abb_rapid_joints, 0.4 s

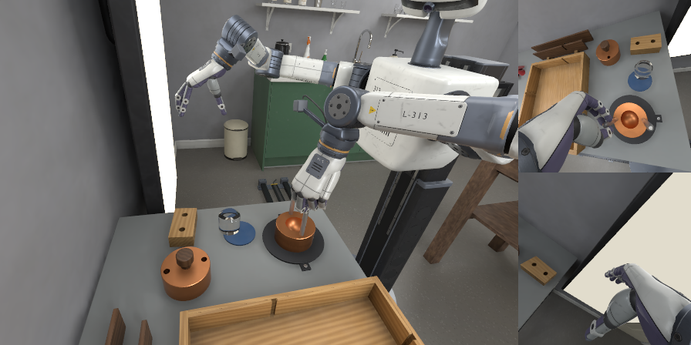R joints 92 30 -71 91 -120 91 -124, 636 -103 272, 0 0 -100, 100 0 0, 96, tips 15 -12 123, 21 106 124, 4 106 125, -13 107 122, -28 104 102. L joints 127 57 -121 128 92 -76 100, 419 204 173, -31 -29 -90, -79 -45 42, 7, tips 16 -37 124, 24 -58 125, 5 -59 125, -10 -40 63, -21 -39 57. Torso joints 679. Camera 655 618 529, -22 -81 -54, -97 22 7
T_ROB_R: MoveAbsJ [92.2,29.6,-71.1,91.2,-119.7,90.6,-123.6], vmax, fine, tool0;
T_ROB_R: g_MoveTo 96.0;
T_ROB_R: Set_thumb [14.9,-12.0,123.1];
T_ROB_R: Set_index [21.1,105.6,124.2];
T_ROB_R: Set_middle [3.9,106.3,125.3];
T_ROB_R: Set_ring [-12.6,106.7,121.6];
T_ROB_R: Set_little [-28.1,104.3,102.2];
T_ROB_L: MoveAbsJ [126.6,57.0,-121.4,128.3,92.2,-75.6,99.8], vmax, fine, tool0;
T_ROB_L: g_MoveTo 6.9;
T_ROB_L: Set_thumb [16.2,-36.7,123.7];
T_ROB_L: Set_index [23.7,-57.7,125.1];
T_ROB_L: Set_middle [5.5,-59.3,125.2];
T_ROB_L: Set_ring [-9.9,-40.4,63.0];
T_ROB_L: Set_little [-21.0,-39.4,56.7];
Set_torso [678.8];

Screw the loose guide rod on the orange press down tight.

T_ROB_R: MoveAbsJ [92.2,29.7,-71.0,91.4,-119.7,90.6,-123.6], vmax, fine, tool0;
T_ROB_L: MoveAbsJ [121.9,57.8,-117.6,122.3,100.1,-69.0,41.7], vmax, fine, tool0;
T_ROB_L: g_MoveTo 0.0;
T_ROB_L: Set_thumb [17.2,-52.7,117.7];
T_ROB_L: Set_index [21.7,-48.7,122.1];
T_ROB_L: Set_middle [5.5,-49.3,121.2];
T_ROB_L: Set_ring [-9.8,-40.4,58.3];
T_ROB_L: Set_little [-20.9,-40.0,54.1];
